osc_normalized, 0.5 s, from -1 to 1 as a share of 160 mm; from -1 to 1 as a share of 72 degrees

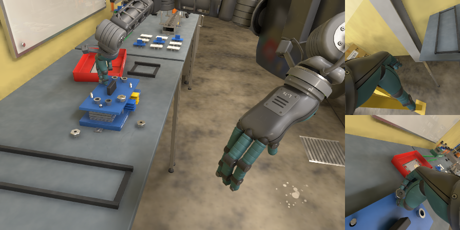R 521 -435 84, -1 1 -100, -12 -99 -1, 20, tips 15 29 124, 22 67 125, 6 61 123, -10 43 56. L 495 236 229, 0 0 -100, -100 0 0, 96, tips 15 12 123, 21 -106 124, 4 -106 125, -12 -107 122. Base. Camera 792 432 533, -46 -69 -56, -85 53 5

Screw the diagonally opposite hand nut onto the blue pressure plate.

[0.001, 0.001, -0.006, 0.006, 0.001, 0.473, 0.40, -0.030, -0.135, 0.034, 0.003, 0.051, 0.009, -0.005, 0.050, 0.010, 0.000, 0.000, 0.000, 0.000, 0.000, 0.000, 0.000, 0.000, 0.000, -1.00, 0.000, 0.000, 0.000, 0.000, 0.000, 0.000, 0.000, 0.000, 0.000, 0.000, 0.000, 0.000, 0.000, 0.000, 0.000]
